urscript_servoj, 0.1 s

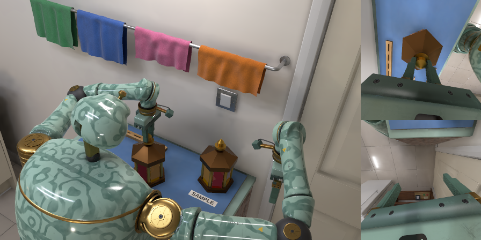R joints 128 76 -98 104 -132 140 -127, 410 -434 274, 0 -1 -100, 98 20 0, 110. L joints 98 24 -72 104 146 -137 -137, 441 79 222, 1 1 -100, -100 -2 -1, 26. Torso joints 316. Base. Camera -446 -561 1119, 70 39 -60, 52 -86 4
servoj([2.2357, 1.3334, -1.7128, 1.8111, -2.3093, 2.4475, -2.2151]) # right
rq_move(0) # right
servoj([1.7072, 0.4214, -1.2630, 1.8159, 2.5400, -2.3888, -2.3887]) # left
rq_move(194) # left
set_torso([0.316])
set_base([0.000, 0.000, 0.0000])

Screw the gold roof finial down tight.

servoj([2.2354, 1.3326, -1.7131, 1.8094, -2.3091, 2.4469, -2.2156]) # right
servoj([1.7029, 0.4198, -1.2623, 1.8140, 2.5362, -2.3897, -2.3938]) # left
rq_move(208) # left
